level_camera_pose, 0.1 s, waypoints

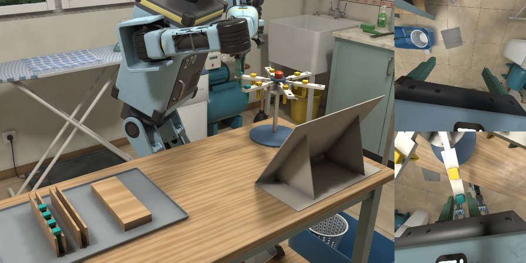R 165 518 1660, 1 100 1, -41 1 -91, 29. L 277 531 2182, 0 100 0, -41 0 91, 110. Base. Camera 770, 0 42 91, 100 0 0
R541630665501600501459501409029 L569633796500600500459500591110 B500500500

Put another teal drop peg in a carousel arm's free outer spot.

R541628665
